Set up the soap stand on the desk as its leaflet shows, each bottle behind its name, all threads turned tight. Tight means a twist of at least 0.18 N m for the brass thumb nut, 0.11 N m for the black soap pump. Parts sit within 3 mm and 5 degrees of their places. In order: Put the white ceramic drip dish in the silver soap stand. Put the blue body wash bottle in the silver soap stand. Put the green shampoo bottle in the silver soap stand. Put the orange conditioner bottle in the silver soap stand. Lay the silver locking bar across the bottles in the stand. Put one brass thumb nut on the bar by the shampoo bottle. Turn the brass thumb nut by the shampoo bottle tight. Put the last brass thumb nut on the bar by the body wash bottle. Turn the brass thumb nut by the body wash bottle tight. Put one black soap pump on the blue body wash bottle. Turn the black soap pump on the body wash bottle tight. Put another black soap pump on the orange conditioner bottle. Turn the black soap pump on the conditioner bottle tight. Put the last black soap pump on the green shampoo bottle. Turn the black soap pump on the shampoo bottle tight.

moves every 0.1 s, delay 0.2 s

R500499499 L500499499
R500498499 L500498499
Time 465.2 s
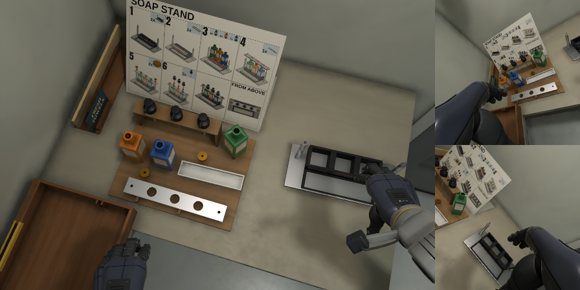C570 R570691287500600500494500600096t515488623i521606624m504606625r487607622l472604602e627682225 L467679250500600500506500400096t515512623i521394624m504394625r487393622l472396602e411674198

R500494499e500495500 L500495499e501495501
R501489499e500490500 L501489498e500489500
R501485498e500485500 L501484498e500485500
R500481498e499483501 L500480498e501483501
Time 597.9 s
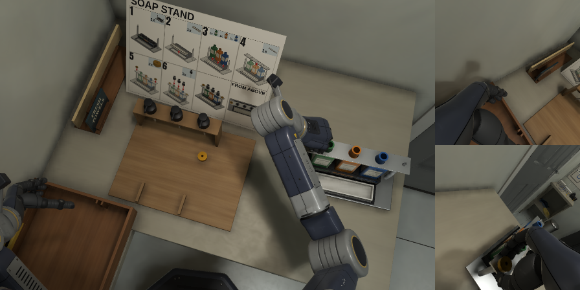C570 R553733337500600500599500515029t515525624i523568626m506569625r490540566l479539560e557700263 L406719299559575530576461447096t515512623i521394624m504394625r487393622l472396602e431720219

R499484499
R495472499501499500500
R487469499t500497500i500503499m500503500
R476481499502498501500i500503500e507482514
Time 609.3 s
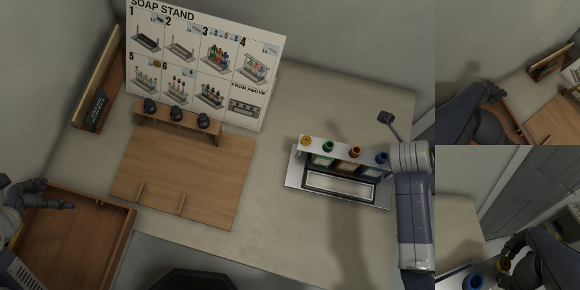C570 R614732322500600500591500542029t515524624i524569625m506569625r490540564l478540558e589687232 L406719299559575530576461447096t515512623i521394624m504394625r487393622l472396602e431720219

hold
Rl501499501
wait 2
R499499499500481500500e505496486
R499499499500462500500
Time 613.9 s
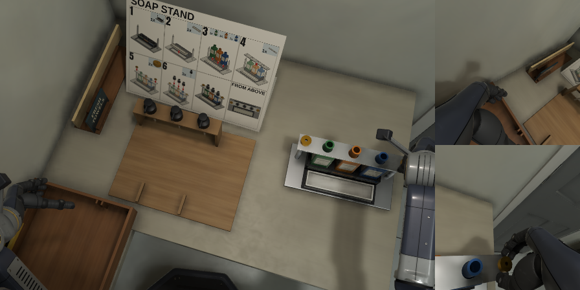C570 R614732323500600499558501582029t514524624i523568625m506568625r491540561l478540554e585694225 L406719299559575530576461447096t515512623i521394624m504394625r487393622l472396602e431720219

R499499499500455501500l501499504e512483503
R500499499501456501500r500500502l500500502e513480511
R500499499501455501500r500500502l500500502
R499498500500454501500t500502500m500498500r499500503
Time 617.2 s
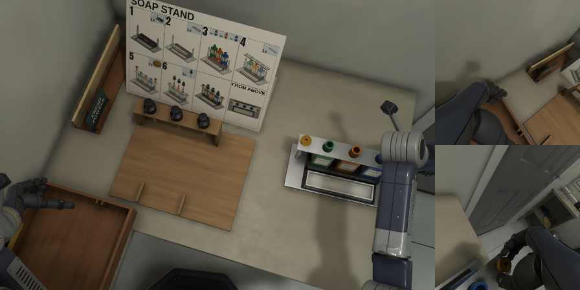C570 R614732322500600500590500543028t513524624i524567625m507568626r490540558l478540552e578700233 L406719298559575530576461447096t515512623i521394624m504394625r487393622l472396602e431720219

R500499499500451500500t501501500i500501500r500500504l501499505
R500499499501452501500
R500499498501452501500r500500502l500501503
R500499499500453500500r500500502l500500502
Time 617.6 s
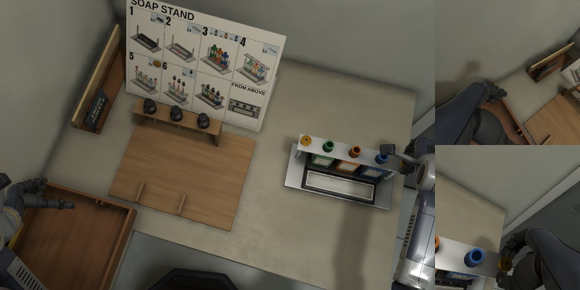C570 R614733323500600499535501594029t514524624i524568625m507569626r490541562l479538557e583696226 L406719299559575530576461447096t515512623i521394624m504394625r487393622l472396602e431720219

R499499500500452501500
R499498500501454501500t501504500i500497500m500495500r500500502l500500501
R499497500501472501500t501505500i500496500m500495500e508479523
R499497500501491500500t500505500m500494500
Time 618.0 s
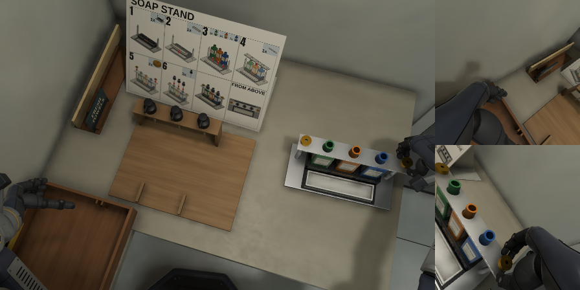C570 R614733322500600499464501593028t514525624i524568625m507568626r490540564l479538559e589686236 L406719299559575530576461447096t515512623i521394624m504394625r487393622l472396602e431720219

R499498498t500499500i500496500
R498499498500500500500t500501499i499500500m500499499
Rt500506498i499499499m500496498l501500499
R499499499t501511497i499496499m499494497r500500497l501500497
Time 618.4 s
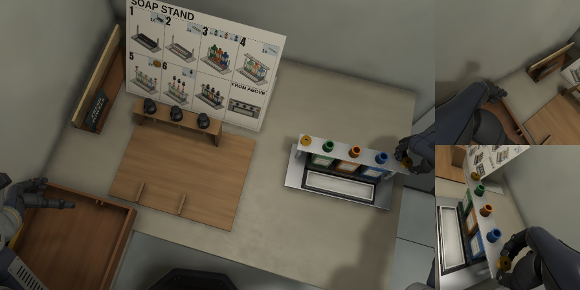C570 R614733323500600500449500586022t515527625i524565625m507564626r490541565l478539560e590684237 L406719299559575530576461447096t515512623i521394624m504394625r487393622l472396602e431720219

Rt501511498
Rr500500497l501500497
R499498499t500510498m500494498r500500497l501500497
R499498499i499495499
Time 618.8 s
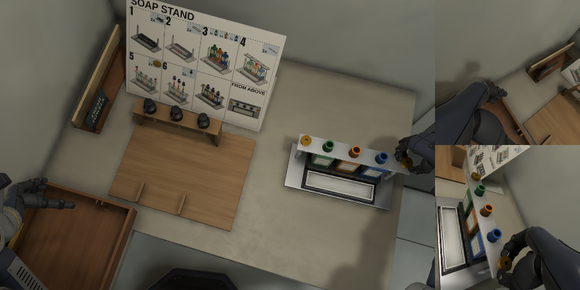C570 R614733323500600500449500586020t515529624i523564625m506563625r490541563l479539557e590684237 L406719299559575530576461447096t515512623i521394624m504394625r487393622l472396602e431720219

Rt500511497r499500497l500500498
Rm500493497r499500497l500500498
Rl500501498
R499498499r500501498
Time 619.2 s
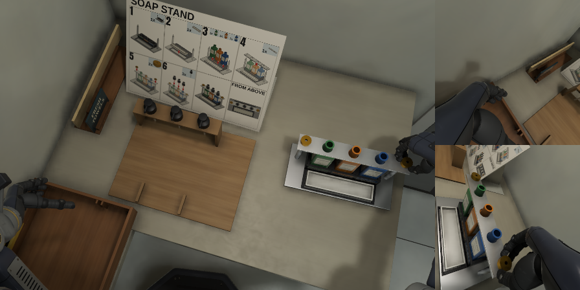C570 R614733323500600500449500586020t515529624i523564625m506564625r490540560l479539554e590684237 L406719299559575530576461447096t515512623i521394624m504394625r487393622l472396602e431720219

R499497499500503500500l500501499
R498496499500509500500
R499495499500518500500
R499496499500530499500t501512497r500501499l500501499
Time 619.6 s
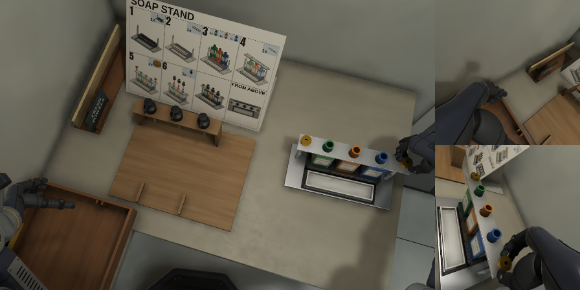C570 R614733323500600499452501588020t515529624i523564625m506564625r490541557l479540552e589685236 L407719299559575530576461447096t515512623i521394624m504394625r487393622l472396602e431720219

R498496499500539499500e487523478
R498496499501544500500e482526484
R499497499501547500500t502511497i499495498r500501499l500501500
R499497500500548499500
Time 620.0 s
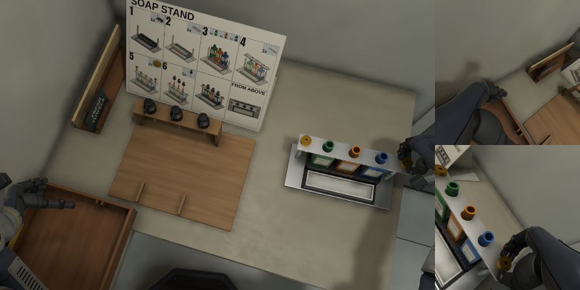C570 R614732322500600499499501600019t514530624i523564625m506564625r490542557l478541551e584695227 L407719299559575530576461447096t515512623i521394624m504394625r487393622l472396602e431720219

R499497500500548499500
R499497500500550499500
R499497500500552500500e493500529
R499497500500554500500
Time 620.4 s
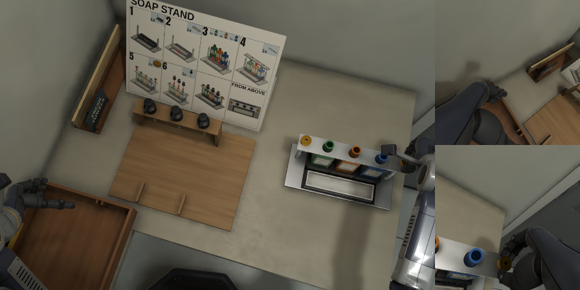C570 R614732322499600500566501575019t514530624i523564625m506563625r490543556l478542551e577701230 L406719299559575530576461447096t515512623i521394624m504394625r487393622l472396602e431720219

R499497500499555499500
R500497500499555499500e496482550
R499497499499552499500t502510498i500496499m500496499
R499496499499534499500t501504499i500499500m500498500
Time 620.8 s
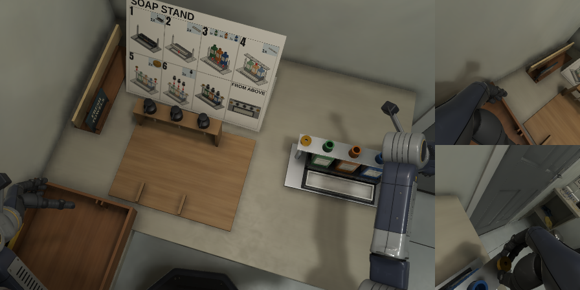C570 R614732322499600500600501503019t513529624i523564625m506563625r490543556l478542551e575697248 L406719299559575530576461447096t515512623i521394624m504394625r487393622l472396602e431720219

R499496499499510500500t501500500i500501500m500501500
R500497499499481500500t501498500i500502500m500502499
R499499498499458500500t501497500i500504500m500503499e508515463
R499500498499448501500i500503500
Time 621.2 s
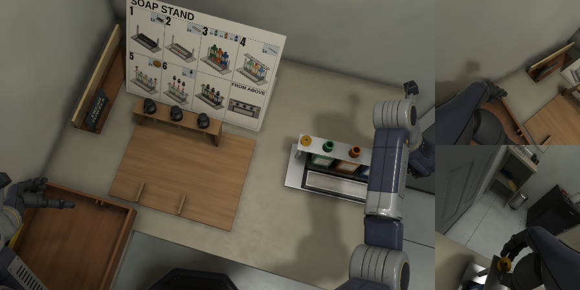C570 R614732323500600500595500468022t513527624i524564625m506564626r490543556l478542551e574695252 L406719299559575530576461447096t515512623i521394624m504394625r487393622l472396602e431720219

R499500498499446501500i500501500
R498501499500445500500e506508459
R498501499500446500500i500501500m500502500r500498503l500500502
R499500499500449501500t501499500r500498506l501498505
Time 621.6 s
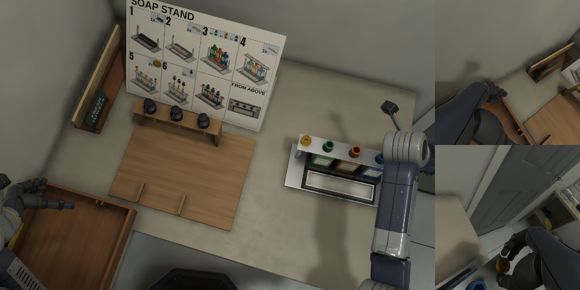C570 R614731322500600499590500544027t514525624i524567625m506567625r490543556l478542551e577701234 L406719298559575530576461447096t515512623i521394624m504394625r487393622l472396602e431720219

R499499499501451501500r500498506l501497504
R500500499501452501500t501500500r500500503l501498504
R500500499500453501500r500500502l500500503
R500499499500452501500r500500502l500500503
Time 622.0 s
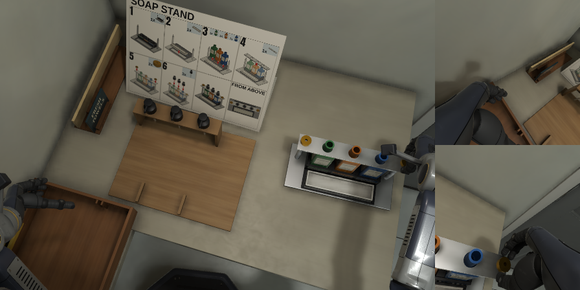C570 R614732322500600499533501594029t515524624i524568625m506569625r490540562l479539556e582697227 L406719299559575530576461447096t515512623i521394624m504394625r487393622l472396602e431720219

R499499499500450501500
R499499499501455501500t500505500i500497500m500496500r500500503l500500502e514470530
R498498500501475501500
R498497499501493500500t500505500i500497500m500496500
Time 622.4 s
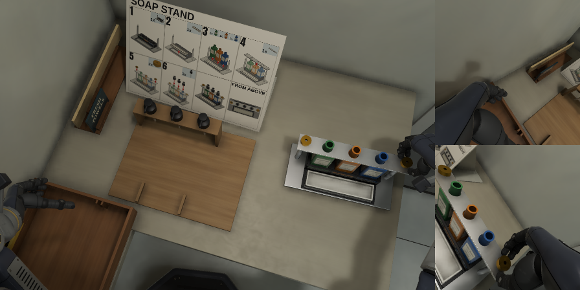C570 R614732322500600499461501592028t515525624i524568625m506569625r490540564l479539559e589686236 L407719299559575530576461447096t515512623i521394624m504394625r487393622l472396602e431720219

Rt500499500i500496500m500496500
R499499499500500500500
Rt501504499i499500500m500499499
Rt501510498i499499499m500497498r500500498l501500498
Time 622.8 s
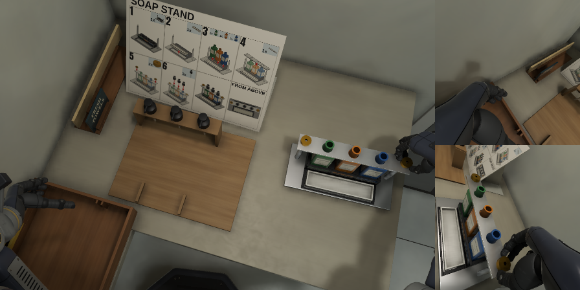C570 R614732322500600500449500586022t515528625i524565625m506564626r490540566l478539560e589685238 L406719299559575530576461447096t515512623i521394624m504394625r487393622l472396602e431720219

Rt501514497i499496499m500495498r500500497
R499499499500501500500i500495498l501500497
R499499499500516500500t501512497i499494499m500494498r500500497
R499500499499536499500r500500497l500500498
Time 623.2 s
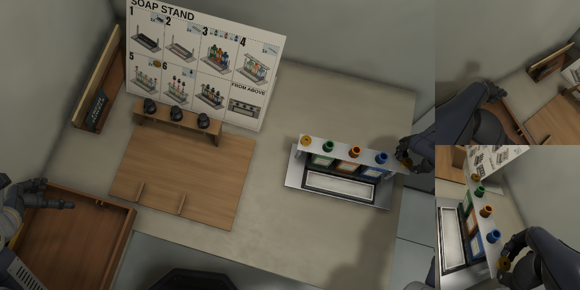C570 R614732322500600500449500586020t515530624i523565625m506564625r490540564l479540558e589685238 L406719299559575530576461447096t515512623i521394624m504394625r487393622l472396602e431720219

R498499499500547499500r500500497l500500498e479535477
R498499499501550500500i499494498r500500497l500500498e471538489
R499499500501550500500
R499499500500549500500r500501497l500501498
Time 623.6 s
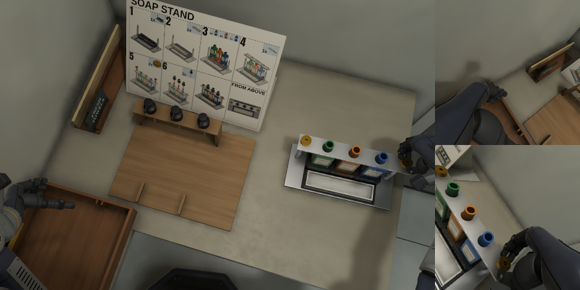C570 R614732322500600499501501600019t514530624i524564625m506563625r491540561l479540555e581698229 L406719298559575530576461447096t515512623i521394624m504394625r487393622l472396602e431720219

R499499500500550499500
R499499500500552499500
R499499500499554500500t502513496r499501499l500501498
R500499500499554500500e497491537
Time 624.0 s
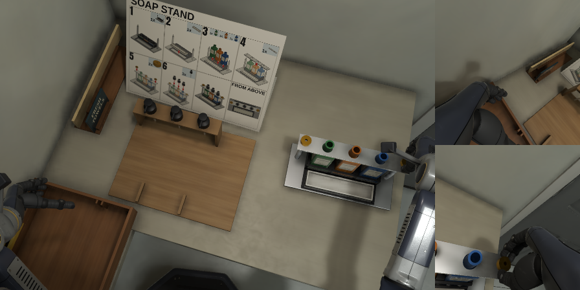C570 R614732322500600500570500571019t514530624i524564625m506563625r491541558l479541553e573704233 L406719299559575530576461447096t515512623i521394624m504394625r487393622l472396602e431720219

R500499500499554499500
R500499499499555499500t504513497r500501499
R500499499499548499500t503509498i499497499m500497499
R499499499499527500500t501502500i500499500m500499500r500500501
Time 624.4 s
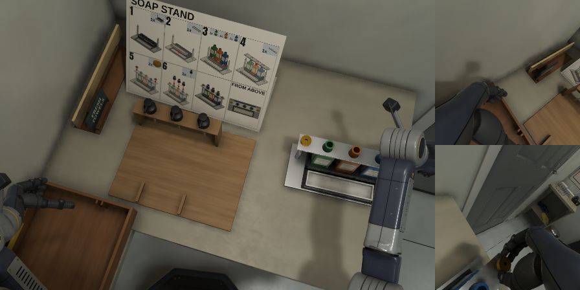C570 R614732323499600501600501497019t513530624i524564625m506563625r490542557l478541551e571699251 L406719299559575530576461447096t515512623i521394624m504394625r487393622l472396602e431720219

R499499499499502500500t500499500i500501500m500501500r500499501e503495503
R500499499499474500500t500498500i500502500m500502500
R500499499500454500500t500497500i500504500m500504500
R499500498500447501500i500502500
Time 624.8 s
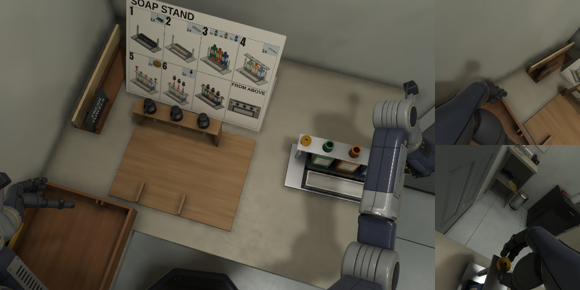C570 R614732323500600500596500472022t513528625i524565625m506564625r490541557l478541551e572698252 L406719299559575530576461447096t515512623i521394624m504394625r487393622l472396602e431720219

R499500498500445500500m500502500e505513458
R499499499500445500500t500499500r500500502l500499501
R499499499500446500500t501499500i500501500m500501500r500498503l501497503
R499500499500448500500r500499506l500498505
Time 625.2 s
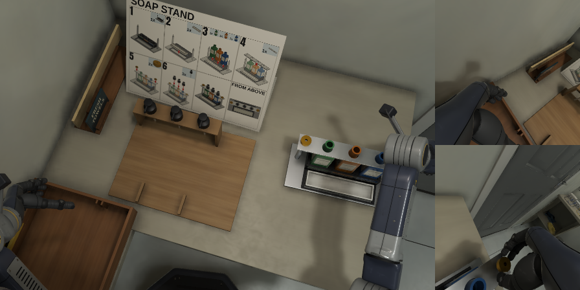C570 R614732322500600499587500550027t513526625i524567625m506568625r490541557l478541551e573704234 L406719298559575530576461447096t515512623i521394624m504394625r487393622l472396602e431720219

R500499499500450500500t501500500e517486488
R500499499500450501500t501500500l500500502
R500499499501450501500r500500502l501500502
R500499499501449501500i500501501r500500502
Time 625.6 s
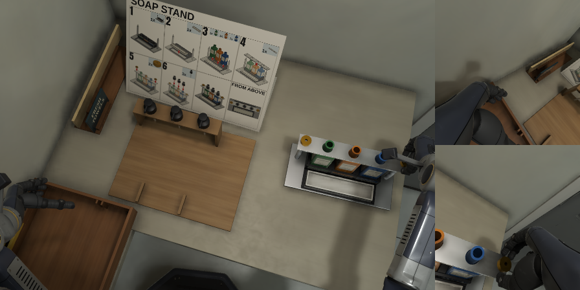C570 R614732322501600498526501597029t514525625i524568625m506569625r490540563l478539556e580699229 L406719299559575530576461447096t515512623i521394624m504394625r487393622l472396602e431720219

R500499499500448501500t501504500i500499501m500498500r500500502l501500503
R499497500501464501500t500506500i500496500m500495500l500500502
Rt500506500i500494500r500500501
R498498499t500504500i500494500m500495500
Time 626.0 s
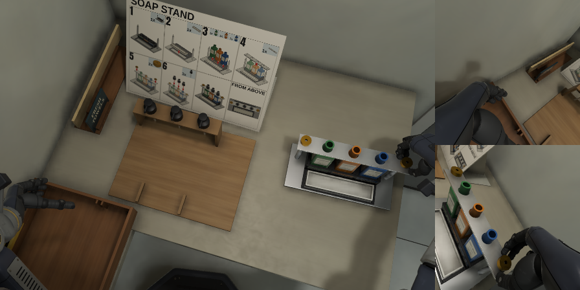C570 R614732322500600499453501588026t515527625i524568626m506567625r490540565l479539559e587687239 L407719299559575530576461447096t515512623i521394624m504394625r487393622l472396602e431720219

R498498499500500500500t500504498i500498499m500500499
R499499499t501509497i499497498m500498498r500500498l500501498
R499499499t502514496i499495498m500496498r500500497l501500497
R499498499500502500500m500495498r500500497l501501497
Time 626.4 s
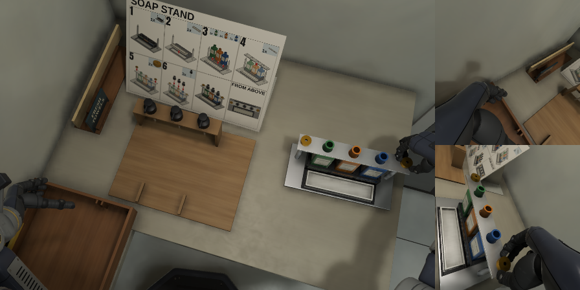C570 R614732322500600500449500586021t515529624i524565626m506565625r490540566l479539559e587687239 L406719299559575530576461447096t515512623i521394624m504394625r487393622l472396602e431720219

R499499499500519500500r500500497l501501498
R498499499500540500500i499494498r500500497l500500498
R498498499500549499500r500500497l500500498e485527472
R499499500500550499500
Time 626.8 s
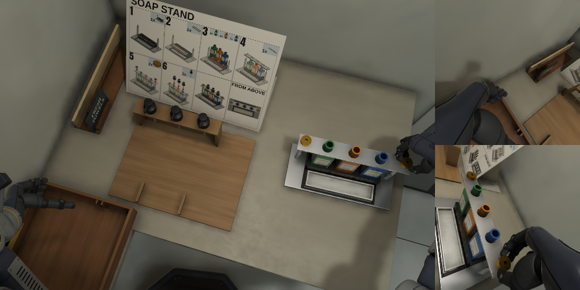C570 R614732322500600499468501595019t515531624i524565625m506564624r490540562l479540556e584693233 L407719299559575530576461447096t515512623i521394624m504394625r487393622l472396602e431720219

R499499500501550500500r500501497l500501498
R499498500501549500500
R499499500500550499500
R499499501499552499500r500501498l500501498e491503523
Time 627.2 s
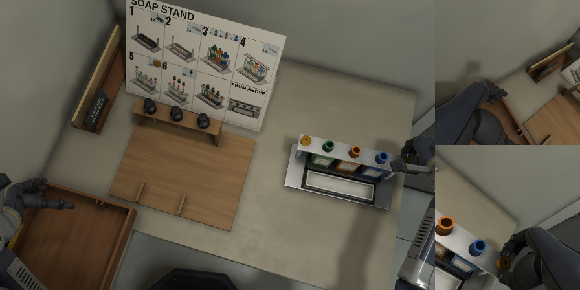C570 R614732322499600500542500591019t514531624i524565625m506564624r490541559l479540553e577702229 L406719298559575530576461447096t515512623i521394624m504394625r487393622l472396602e431720219

R500499500499554499500
R500499500500555499500
R500499500500555499500t504512497r499501499e497484545
R501498500499555500500
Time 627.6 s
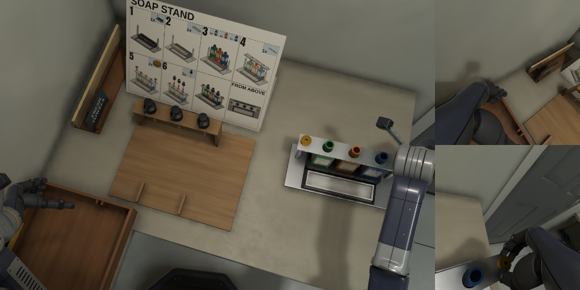C570 R613732322499600500594501533019t514531624i524564625m506564624r490542557l478542551e573702241 L406719299559575530576461447096t515512623i521394624m504394625r487393622l472396602e431720219

R501498500499544500500t502507498i499497499m500498499r500501500
R500498499499522499500t500501500i500501500m500501500r501499500
R500498499499496499500t500499500i500502500m500502500
R500499499499469500500t501498500i500503500m500503500
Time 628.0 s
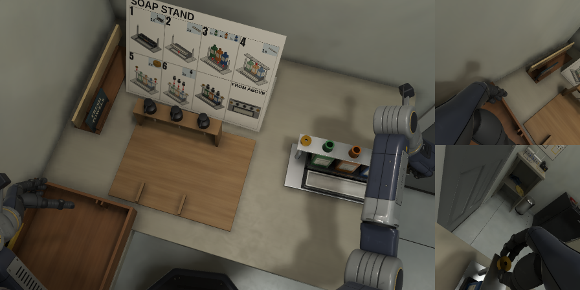C570 R613732323500600501594500465019t513530624i524564625m506564624r490542556l478542551e571695256 L406720299559575530576461447096t515512623i521394624m504394625r487393622l472396602e431720219

R500499498499452501500t501498500i500503500m500503500e507518458
R500499497500446500500i500501500m500501500
R499500498500445500500e505512458
R499500499500445500500m500499500
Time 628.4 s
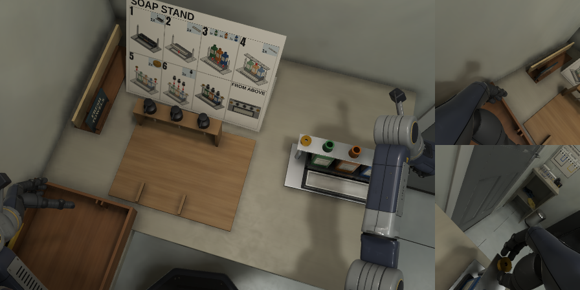C570 R614732323500600500599500515026t514526625i524567625m506568624r491541556l478542551e573702241 L406719299559575530576461447096t515512623i521394624m504394625r487393622l472396602e431720219

R500499499500446500500t500498499i500501500m500500501r500499502l500499503
R499500499500449500500t501498500m500501501r499499506
R500500499500450501500e518485490
R500499499500450501500l501498503
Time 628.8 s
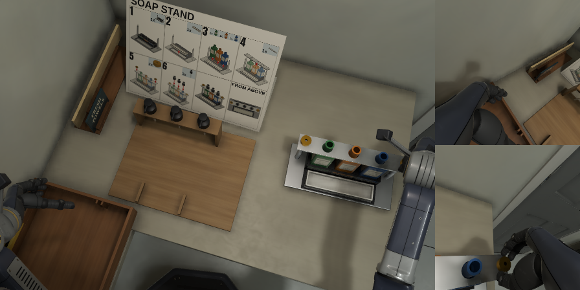C570 R614732322500600499557501582027t514526624i524568625m506567625r491541558l478541553e576702229 L406719299559575530576461447096t515512623i521394624m504394625r487393622l472396602e431720219

R501499499501451501500r500500502l501498503
R500499499501450501500r500500502l501499503
R499498499500451501500t500504500i499499501m500497500r500500504l500500504
R499497500501468501500t500506500i499497501m500495500
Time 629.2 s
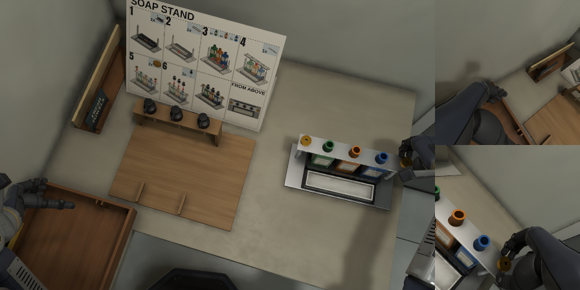C570 R614732322500600499485501599029t515524625i524568625m506568625r490540563l479539556e585692233 L406719299559575530576461447096t515512623i521394624m504394625r487393622l472396602e431720219

Ri500496500m500495500
R498499498500498500500t500501500i500494500m501496500
Rt500504499i500498499m500499499r500500499l500500499
R499499499t501509497i499497499m500497498r500500497l500500498
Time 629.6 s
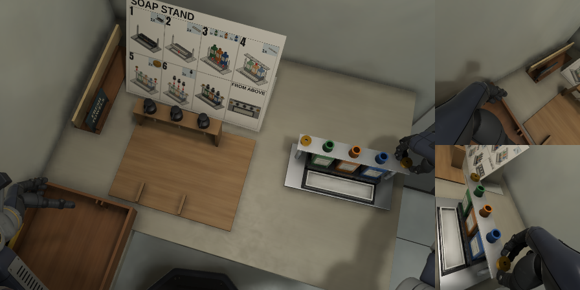C570 R614732323500600500449500586022t515528625i524566626m506564626r490540566l479539560e588687239 L407719299559575530576461447096t515512623i521394624m504394625r487393622l472396602e431720219

Rt502513496i499496498m500495497l501500497
R499498499500503500500t501510497r500500497
R499499499500520499500i499495499r500500497l501501497
R498499499500540499500t501510498r500500497
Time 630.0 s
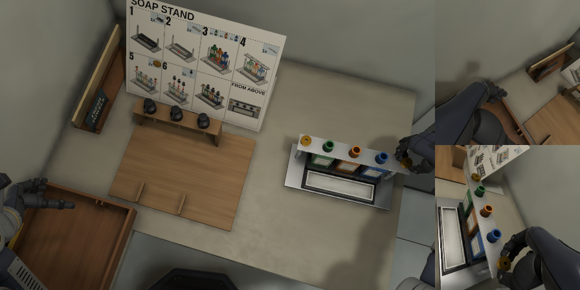C570 R614732322500600499449500586019t515530624i524565625m506564625r490540564l479539557e587687239 L407719299559575530576461447096t515512623i521394624m504394625r487393622l472396602e431720219

R498498499501548500500t502511498m500495499r500500497l500501498
R499499499501549500500t502512497i499494498r500500497l500500498e478527486
R499499500500550500500m500494498l500500498
R499499500500550500500r500501497l500501498
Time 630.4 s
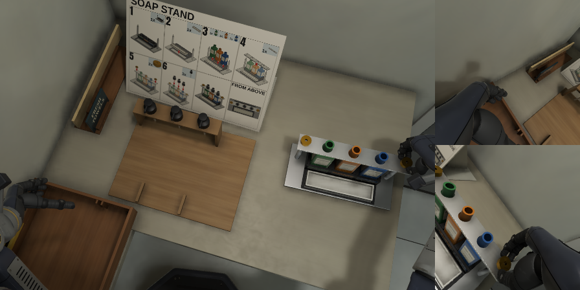C570 R614732322500600500505500600019t514530624i524565625m506564625r490540560l479540554e580699229 L406719298559575530576461447096t515512623i521394624m504394625r487393622l472396602e431720219

R499499500500550499500
R499499500499552499500
R499499500499554500500t504513497i499495499r500501499l500501499e494497531
R499499500500555500500
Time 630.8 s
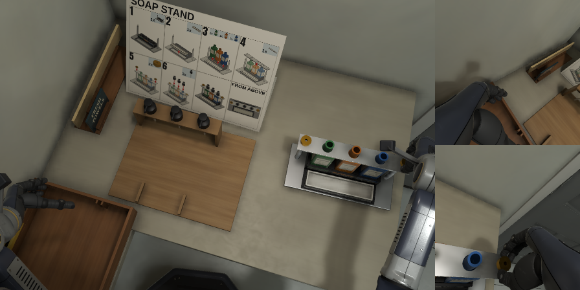C570 R614732322500600500573500568019t514530624i524564625m506563625r490541557l478541552e572705234 L406719299559575530576461447096t515512623i521394624m504394625r487393622l472396602e431720219

R500499500499555499500
R500499500499554499500r499501499e497477549
R499499500499544499500t502507498i500497499m500497499r500501500
R500499500499523500500t500501500i500500499m500499500r500499500
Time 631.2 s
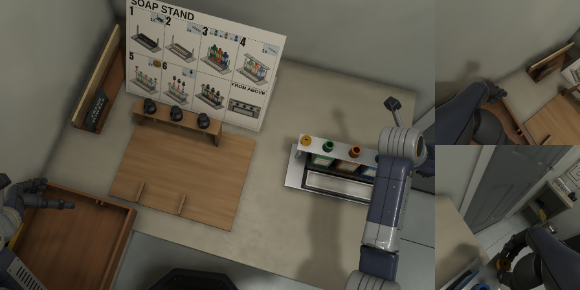C570 R614732322500600501600500492019t514529625i524564625m506563625r490542556l478542551e571699252 L406719299559575530576461447096t515512623i521394624m504394625r487393622l472396602e431720219

R500499499499496500500t500499500i500502500m500501500r500499500
R500499499499468500500t501498500i500503500m500503500
R500499499499451501500t501497500i500504501m500504500e506519459
R499500498499446501500
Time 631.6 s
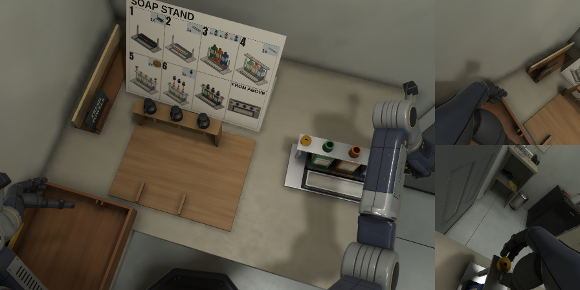C570 R614732323501600500597499475022t514527625i524565625m506565625r490541556l478542551e571699251 L406720299559575530576461447096t515512623i521394624m504394625r487393622l472396602e431720219

R499500498500445500500t500498500i500501500e504512459
R498500499500445500500m500501500r500500502l500499501
R499500499500446500500r500499504l500500503
R499500499500447501500i500501500m500501500r500499507l500499504
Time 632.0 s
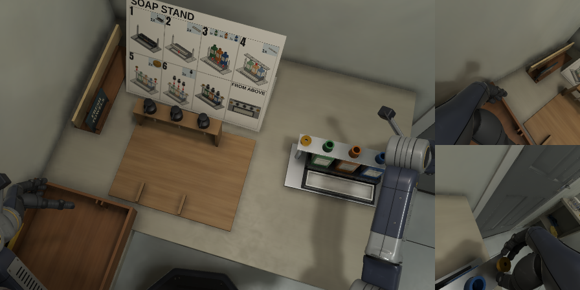C570 R614732323500600499584500554028t514525625i524568625m506568625r490541556l478542551e573704234 L406719299559575530576461447096t515512623i521394624m504394625r487393622l472396602e431720219

R500499499500448501500t500501500e520485490
R500499499501449501500r500500504l501497504
R500499498501450501500r500500502l501498503
R500499499500448501500r500500502l501499503
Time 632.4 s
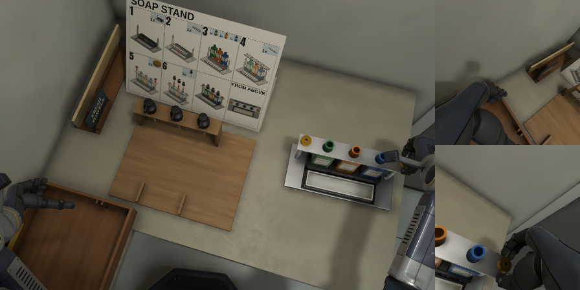C570 R614732323500600499520501598029t515524625i524569625m506569625r490540563l478541555e580699230 L406720299559575530576461447096t515512623i521394624m504394625r487393622l472396602e431720219

R499499500500451501500t500507500i500495500m500495500r500500502l500500502
R499497500501471501500
Ri500495500m500495500
Rt500503499i500499500m500499500
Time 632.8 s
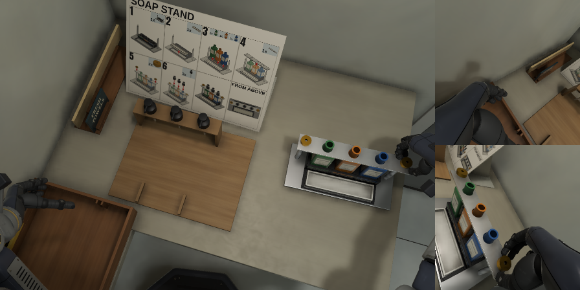C570 R614732323500600499451501587023t515528625i524566625m506566625r490540566l479539559e587688240 L407719299559575530576461447096t515512623i521394624m504394625r487393622l472396602e431720219

Rt501508497i499497499m500498498r500500499l500500499
Rt501513496i499495498m500495497r500500497l501500497
Rt501510497i499496498m500495498
R498498500500505500500i499496499r500500497l501501497
